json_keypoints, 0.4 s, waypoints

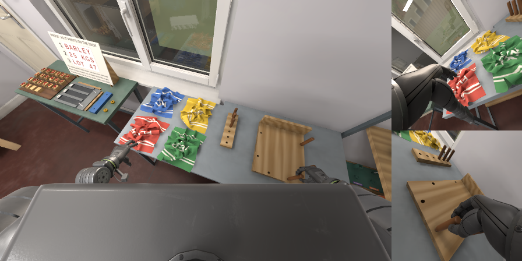R 213 -496 114, 1 0 -100, 100 10 1, 11, tips 13 26 104, 20 51 105, 5 50 105, -8 36 47, -18 35 43. L 306 297 168, 21 -3 -98, -97 13 -21, 81, tips 13 11 103, 20 -89 104, 5 -90 105, -8 -33 56, -18 -33 50. Base. Head 0 62. Camera 114 -1 762, 47 0 -88, 0 -100 0
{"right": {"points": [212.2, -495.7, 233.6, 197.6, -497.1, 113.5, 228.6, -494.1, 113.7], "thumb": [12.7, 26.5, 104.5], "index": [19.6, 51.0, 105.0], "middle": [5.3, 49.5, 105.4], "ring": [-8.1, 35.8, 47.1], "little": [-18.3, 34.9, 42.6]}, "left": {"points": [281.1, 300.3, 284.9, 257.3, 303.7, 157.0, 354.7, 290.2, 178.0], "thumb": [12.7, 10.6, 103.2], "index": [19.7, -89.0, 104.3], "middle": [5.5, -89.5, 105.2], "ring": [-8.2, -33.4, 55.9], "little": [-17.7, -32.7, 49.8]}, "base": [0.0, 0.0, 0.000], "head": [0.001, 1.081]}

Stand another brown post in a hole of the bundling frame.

{"right": {"points": [212.7, -495.8, 228.1, 203.6, -496.8, 108.0, 223.5, -494.9, 108.1], "thumb": [13.1, 37.9, 100.6], "index": [18.6, 45.8, 103.2], "middle": [5.1, 44.4, 103.3], "ring": [-8.2, 35.9, 47.0], "little": [-18.0, 34.9, 42.5]}, "left": {"points": [281.1, 300.2, 284.9, 257.3, 303.7, 157.0, 354.8, 290.1, 178.1], "thumb": [12.6, 10.4, 103.3], "index": [19.2, -89.0, 104.2], "middle": [5.5, -89.5, 105.3], "ring": [-8.3, -33.4, 55.7], "little": [-17.6, -32.7, 49.8]}, "base": [0.0, 0.2, 0.000]}
